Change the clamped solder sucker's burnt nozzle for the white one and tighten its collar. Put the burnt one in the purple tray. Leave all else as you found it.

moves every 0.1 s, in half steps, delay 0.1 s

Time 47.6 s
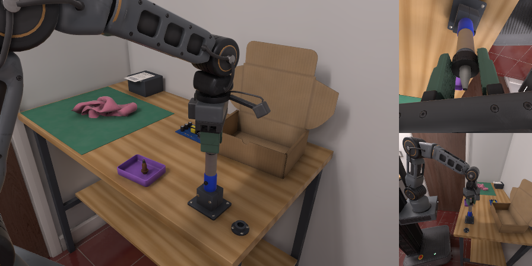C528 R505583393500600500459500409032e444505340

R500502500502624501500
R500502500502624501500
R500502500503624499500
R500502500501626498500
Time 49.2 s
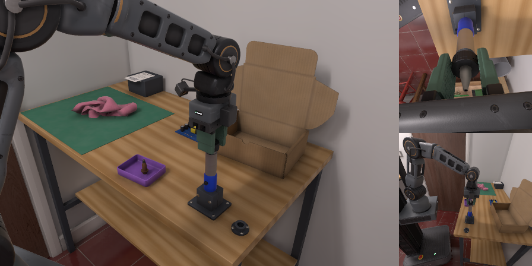C528 R505583393499600500574501567032e445505340

R500502500501556498509
R500502500502516501500
R500502500502474501500
R500502500501438498500
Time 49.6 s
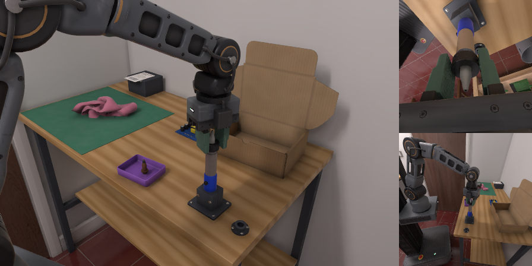C528 R505584393499600500584501554041e445505340

R500498500501408498500
R499498502500388500500
R500500500500380500500
R500500500498378499500
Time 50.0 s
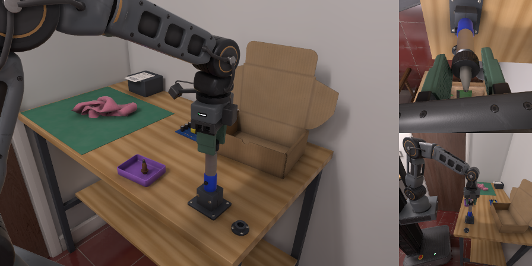C528 R505584393500600500524500597041e445505340

R500498500498378499500
R500500500500376500500
R500500500500376500500
R500500500500378500500
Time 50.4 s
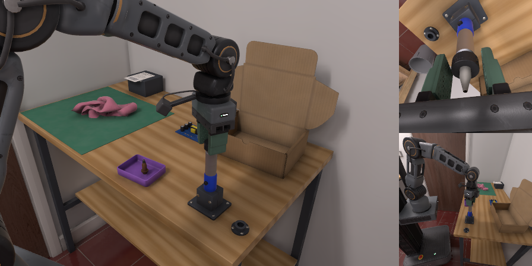C528 R505584393500600500439500579041e444505339

R500500500500378500500
R500500500498378499500
R500500500498378499500
R500500500500376500500
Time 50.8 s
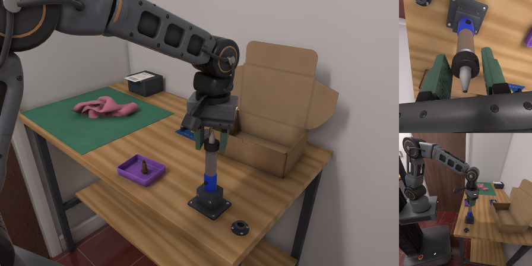C528 R504583393500600500400500502041e444505340

R500500500500376500500
R500498500500378500500
R500498500500378500500
R500500500500378500500
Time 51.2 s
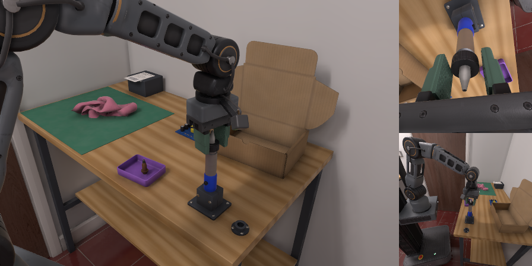C528 R505583393500600500436500423041e444505339

R500500500498376499500
R500500500498380499500
R500500500500396500500
R500500500500420500460
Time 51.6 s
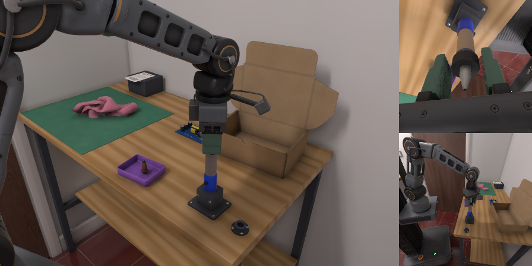C528 R505583393500600500515500401041e445505340

R500500500500454500500
hold
hold
hold
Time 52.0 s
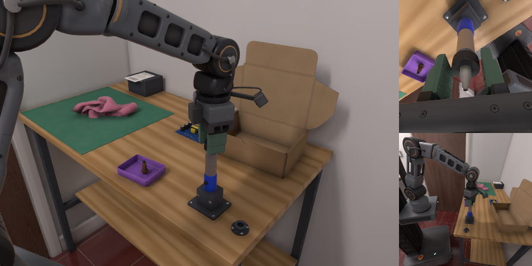C528 R505583393500600500535500406033e445505340

hold
hold
hold
R500500500500538500500
R500500500500578500500
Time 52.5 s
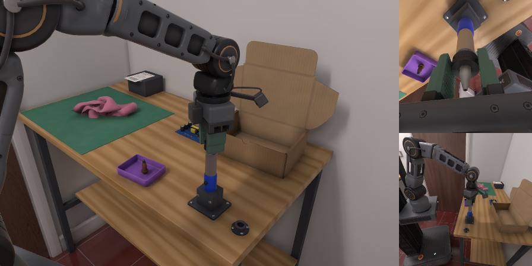C528 R505583393500600500525500403032e445505340

R500500500500604500500
R500500500500616500500
R500500500500620500500
R500500500503622499500
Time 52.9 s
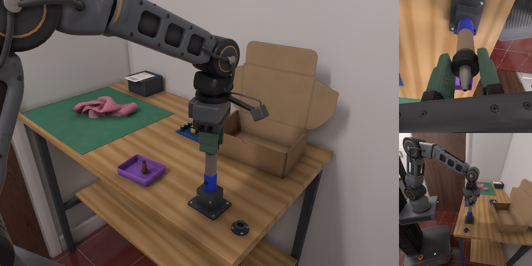C528 R505583393500600500447500415032e445505340

R500500500503624499500
R500500500500624500500
R500500500501622498500
R500500500501622498500
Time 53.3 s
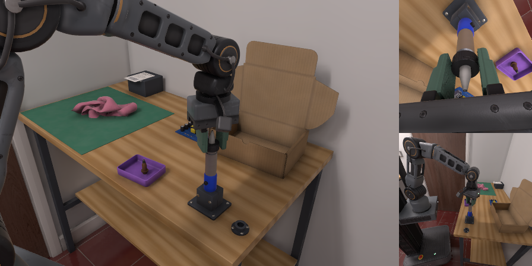C528 R505583393500600500401500488032e445505340

R500500500501624498500
R500500500501624498500
R500500500501622498500
R500500500501622498500
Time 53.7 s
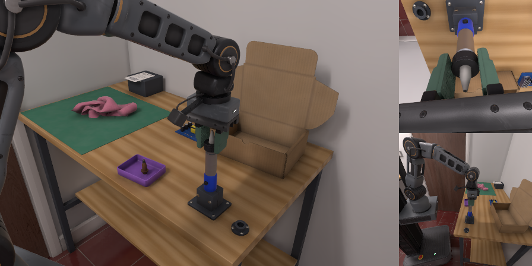C528 R505584393500600500429500570032e445505340

R500500500500624500500
R500500500500624500500
R500500500501622498500
R500500500500622500500
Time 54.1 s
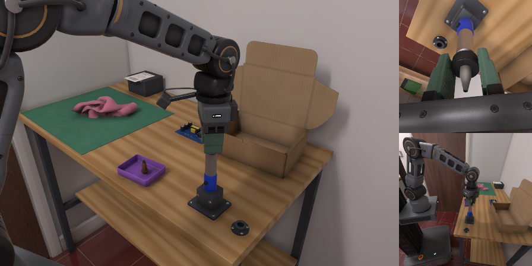C528 R505584393500600500511500599032e445505340

R500500500500624500500
R500500500500622500500
R500500500502610501500
R500500500501592498510
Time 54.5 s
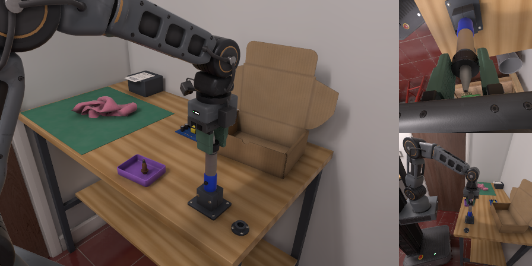C528 R505584393500600500582501557032e445505340

R500500500500556500509
R499500502500516500500
R499500502501472498500
R500500500501438498500
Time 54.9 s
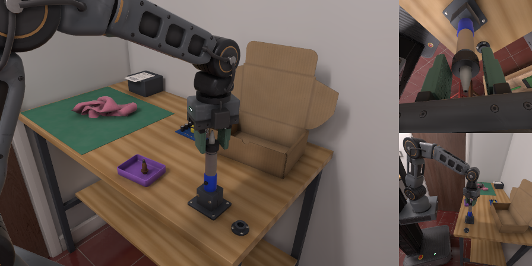C528 R505584393500600500590500543041e445505340

R501500498500408500500
R500500500500388500500
R500500500500380500500
R500500500500378500500
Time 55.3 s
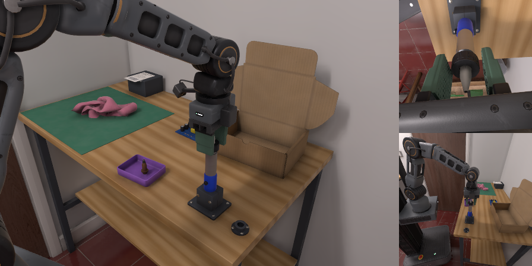C528 R504584393500600500536500593041e444505340

R500500500498376499500
R500500500498376499500
R500500500500378500500
R500500500500378500500
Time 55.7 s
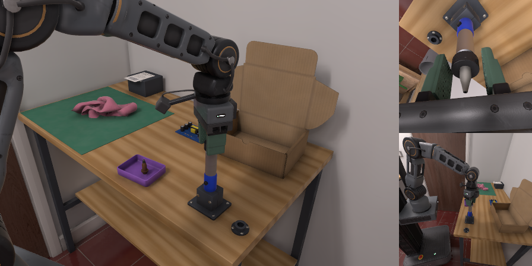C528 R504584393500600500450500586041e444505340

R500500500498378499500
R500500500498378499500
R502500501500376500500
R500500500500376500500
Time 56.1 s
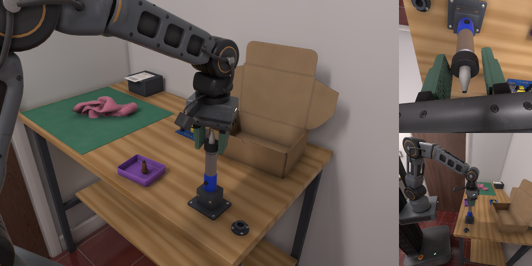C528 R505584393500600500401500514041e445505340

R500500500498378499500
R500500500498378499500
R500500500500378500500
R500500500500378500500
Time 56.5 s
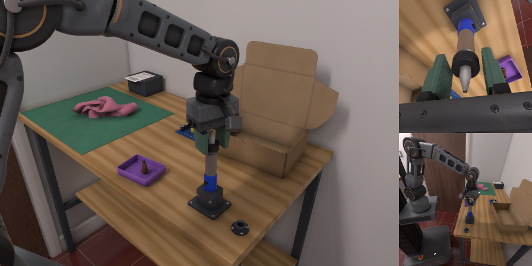C528 R505584393500600500427500432041e445505340

R500498500500376500500
R500500500498380499500
R500500500500396500500
R500500500500420500460
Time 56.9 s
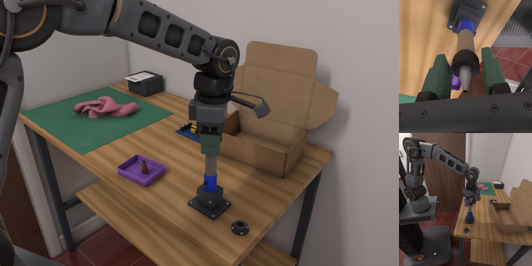C528 R505584393500600500502500400041e445505340

R500500500500454500500
hold
hold
hold
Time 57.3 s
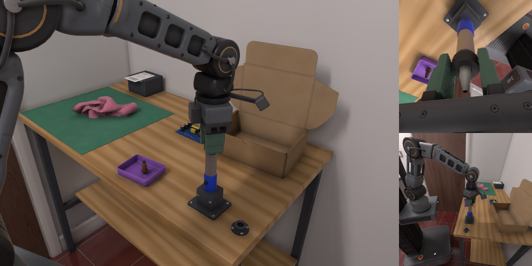C528 R505584393500600500523500403032e445505340

hold
hold
R500500500500538500500
R500500500500578500500
R500500500500604500500
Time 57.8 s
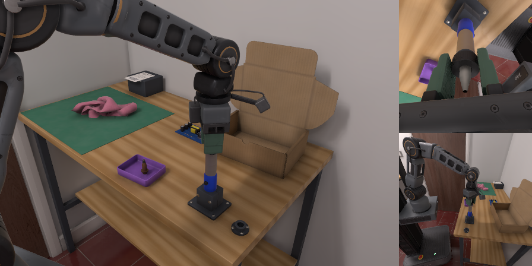C528 R505584393500600500495500400031e445505340

R500500500500614500500
R500500500500622500500
R500500500502624501500
R500500500502622501500
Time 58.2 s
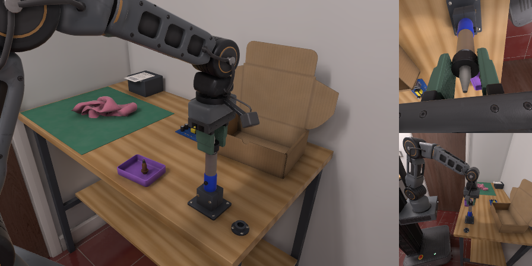C528 R505584393500600500421500439031e445505340

R500500500501622498500
R500500500501624498500
R500500500501624498500
R500500500501622498500
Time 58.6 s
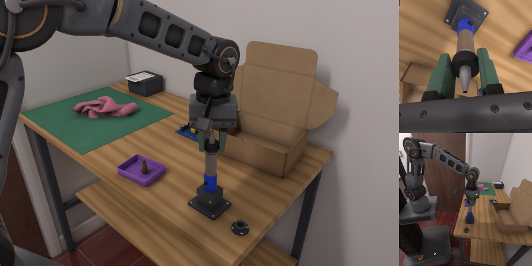C528 R505584393500600500403500524031e445505340

R500500500501622498500
R500500500501624498500
R500500500501624498500
R500500500501622498500
